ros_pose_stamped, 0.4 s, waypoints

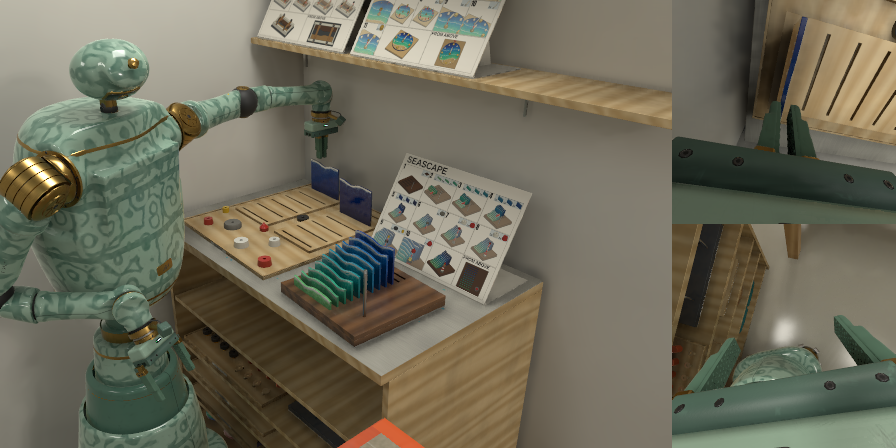R 249 -142 774, 49 -1 -87, -1 -100 0, 110. L 240 795 1039, 1 0 -100, -50 -87 0, 9. Base. Camera 1010 -1096 1707, -32 85 -41, 93 36 1
right_pose: {position: {x: 0.2490, y: -0.1420, z: 0.7739}, orientation: {x: 0.967, y: -0.003, z: 0.255, w: 0.003}}
right_gripper: {position: 0.1100}
left_pose: {position: {x: 0.2396, y: 0.7955, z: 1.0395}, orientation: {x: -0.966, y: 0.257, z: -0.004, w: 0.000}}
left_gripper: {position: 0.0094}
base: {forward: 0.0000, left: 0.0000, turn_left: 0.000}

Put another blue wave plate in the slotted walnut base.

right_pose: {position: {x: 0.2491, y: -0.1422, z: 0.7738}, orientation: {x: 0.967, y: -0.003, z: 0.255, w: 0.004}}
left_pose: {position: {x: 0.2415, y: 0.7950, z: 1.0200}, orientation: {x: -0.966, y: 0.257, z: -0.003, w: 0.001}}
left_gripper: {position: 0.0224}
